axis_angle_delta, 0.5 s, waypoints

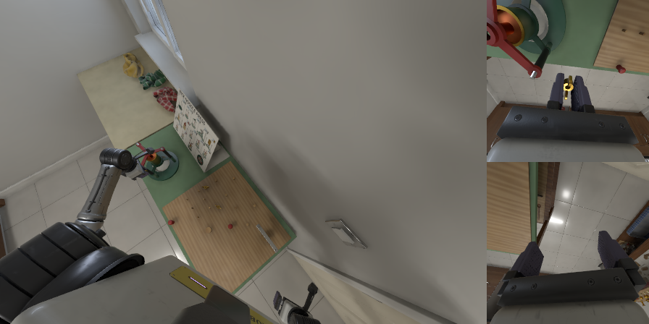R 50 -250 203, 0 0 -100, 0 -100 0, 94. L 207 562 226, -1 0 -100, -47 -88 0, 16. Base. Head 27 68. Camera 211 26 960, 33 17 -93, 46 -89 0

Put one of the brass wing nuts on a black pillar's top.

right position: 0.0 0.0 0.0
left position: 8.6 11.6 1.3; rotation: 0.97 -0.22 0.11 0.2; gripper: 0.9
base: 0.0 0.0 0.0
